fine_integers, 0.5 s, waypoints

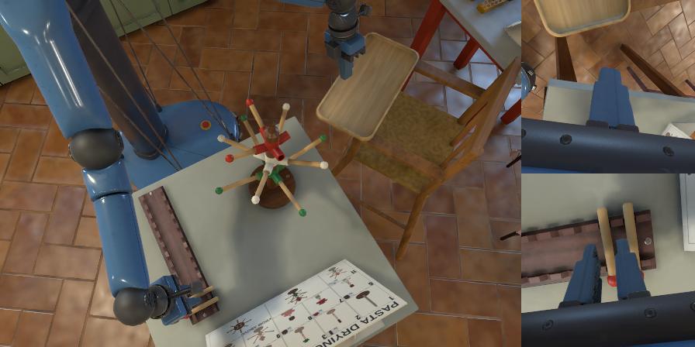R 409 -588 855, 25 24 -94, 70 -71 1, 20. L 626 57 978, 25 -17 -95, 77 -56 30, 0. Base. Camera 620 -616 1859, -13 35 -93, 96 29 -3
40859,-58776,85507,-27514,-11318,-4896,1980,62602,5701,97756,25542,13073,2149,0,0,0,0

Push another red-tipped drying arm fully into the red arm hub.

40875,-58749,82787,-27520,-11329,-4900,1980,62581,5712,97772,25540,13071,2152,0,6,-7,-1
